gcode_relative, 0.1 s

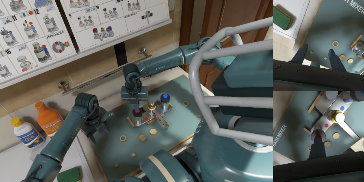R 458 80 972, 0 -1 -100, -61 -79 0, 0. L 411 281 978, 0 0 -100, 25 -97 0, 59. Base. Camera -57 310 1661, 63 -29 -72, -50 -86 -9

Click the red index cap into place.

T1 G91 G1 X0.0 Y0.0 Z-1.9
